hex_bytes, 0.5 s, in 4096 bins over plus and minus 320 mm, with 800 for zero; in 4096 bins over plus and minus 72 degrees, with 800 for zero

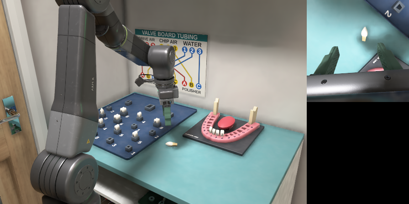R 32 460 922, 4 100 0, -6 1 100, 69. Base. Camera 595, -1 40 92, 100 4 0

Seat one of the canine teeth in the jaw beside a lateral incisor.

85786384C83448B894BF5800800800
